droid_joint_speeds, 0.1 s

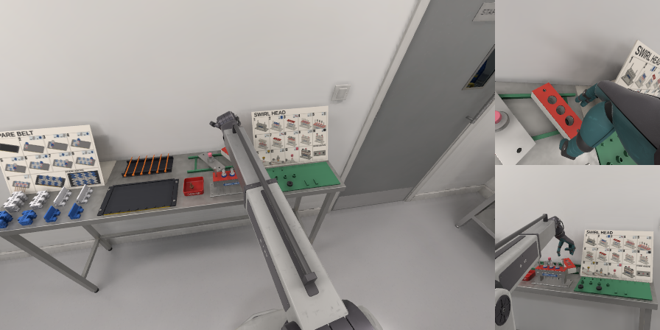R joints -6 93 257 -21 -70 54, 868 44 129, -2 13 -99, 73 -67 -11, 75, tips 15 2 122, 24 92 122, 6 93 123, -9 31 78, -18 32 70. Torso joints 680. Base. Head -12 43. Camera 36 154 786, 72 -15 -68, -21 -98 0

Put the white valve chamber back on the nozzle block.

[0.01, -0.16, 0.117, -0.12, -0.10, 0.77, 0.19, 0.000, 0.000, 0.000, 0.000, 0.000, 0.000, 0.000, 0.000, 0.000, 0.000, 0.000, 0.000, 0.000, 0.000, 0.000, 0.000, 0.000, 0.000, 0.00, 0.00, 0.00]
